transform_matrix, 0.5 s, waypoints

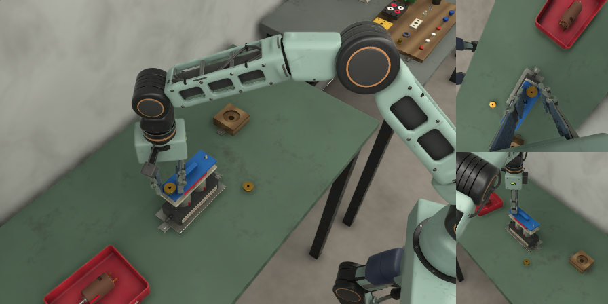R 626 36 1006, 0 0 -100, 91 41 0, 33. Base. Camera 333 531 1841, 19 -59 -79, -95 -31 1
matrix: -0.414 0.910 -0.001 0.626 0.910 0.414 -0.004 0.036 -0.004 -0.002 -1.000 1.006; gripper: 0.033
base: 0.000 0.000 0.000

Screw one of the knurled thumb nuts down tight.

matrix: -0.984 0.176 -0.004 0.627 0.176 0.984 -0.007 0.035 0.003 -0.008 -1.000 1.006; gripper: 0.017
